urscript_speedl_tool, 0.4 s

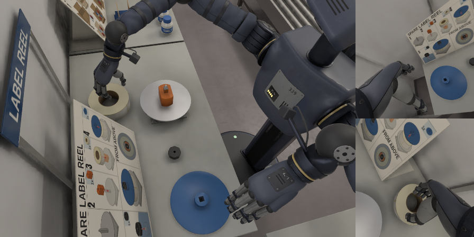R -195 711 564, 16 98 12, -69 20 -69, 58, tips 15 11 124, 21 84 125, 4 84 125, -13 85 121, -28 87 109. L 203 549 144, 0 100 0, 89 0 45, 96, tips 15 12 123, 21 -106 124, 4 -106 125, -13 -107 122, -28 -104 102. Base. Camera 833, 5 85 53, 100 -6 0

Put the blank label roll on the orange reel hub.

speedl(in_tool([-0.119, 0.156, -0.001, 0.18, 0.22, 0.99]), a=5) # right
rq_move(97) # right
set_thumb([0.000, 0.000, 0.000]) # right
set_index([0.000, 0.000, 0.000]) # right
set_middle([0.000, 0.000, 0.000]) # right
set_ring([0.000, 0.000, 0.000]) # right
set_little([0.000, 0.000, 0.000]) # right
speedl(in_tool([0.000, 0.000, 0.000, 0.00, 0.00, 0.00]), a=5) # left
rq_move(0) # left
set_thumb([0.000, 0.000, 0.000]) # left
set_index([0.000, 0.000, 0.000]) # left
set_middle([0.000, 0.000, 0.000]) # left
set_ring([0.000, 0.000, 0.000]) # left
set_little([0.000, 0.000, 0.000]) # left
set_base([0.000, 0.000, 0.000])
